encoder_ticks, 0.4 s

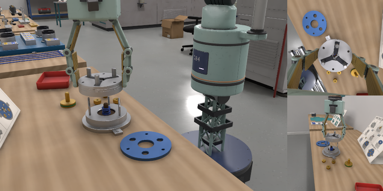R joints -28 50 78 0 53 -31, 842 438 987, -1 0 -100, 86 -51 0, 119. Torso joints 163. Camera 1084 1135 1231, -44 -82 -37, -88 48 -1
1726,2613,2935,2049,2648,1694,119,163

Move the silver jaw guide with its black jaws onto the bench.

1717,2680,2778,2049,2733,1702,112,163
